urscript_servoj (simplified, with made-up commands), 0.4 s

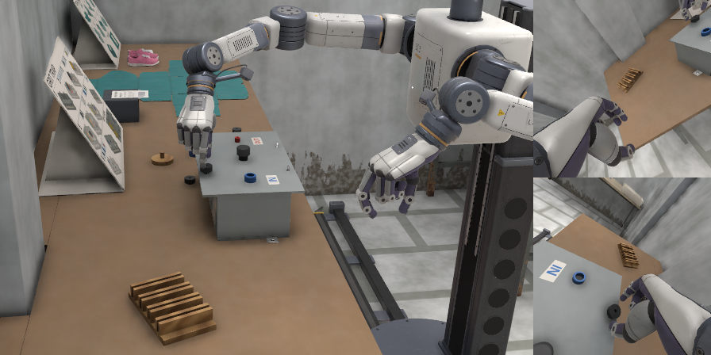R joints 94 9 -99 55 120 -55 -36, 652 61 154, -3 1 -100, 26 96 0, 26, tips 15 18 125, 15 76 126, 6 43 74, -10 40 66, -21 39 60. L joints 105 111 -89 124 85 -69 14, 379 481 218, 0 0 -100, -100 0 0, 42, tips 15 -18 124, 24 -76 126, 7 -75 126, -10 -40 66, -22 -40 59. Torso joints 653. Base. Camera 792 1525 752, -17 -90 -40, -98 18 3
right: servoj([1.6334, 0.1594, -1.7248, 0.9665, 2.0986, -0.9571, -0.6370])
right: rq_move(185)
right: set_thumb([0.015, 0.018, 0.125])
right: set_index([0.015, 0.076, 0.126])
right: set_middle([0.006, 0.043, 0.074])
right: set_ring([-0.010, 0.040, 0.066])
right: set_little([-0.021, 0.039, 0.060])
left: servoj([1.8259, 1.9385, -1.5527, 2.1672, 1.4897, -1.2041, 0.2399])
left: rq_move(142)
left: set_thumb([0.015, -0.018, 0.124])
left: set_index([0.024, -0.076, 0.126])
left: set_middle([0.007, -0.075, 0.126])
left: set_ring([-0.010, -0.040, 0.066])
left: set_little([-0.022, -0.040, 0.059])
set_torso([0.653])
set_base([0.000, 0.000, 0.0000])

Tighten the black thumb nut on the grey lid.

right: servoj([1.6575, 0.1794, -1.7320, 1.0230, 2.0680, -0.9267, -0.6035])
right: set_thumb([0.016, 0.018, 0.125])
right: set_index([0.015, 0.075, 0.126])
right: set_middle([0.006, 0.044, 0.074])
right: set_little([-0.022, 0.039, 0.059])
left: servoj([1.8260, 1.9386, -1.5535, 2.1671, 1.4887, -1.2035, 0.2399])
left: rq_move(143)
left: set_middle([0.007, -0.076, 0.126])
left: set_ring([-0.010, -0.040, 0.065])
left: set_little([-0.021, -0.040, 0.059])
set_base([0.000, 0.000, -0.0001])
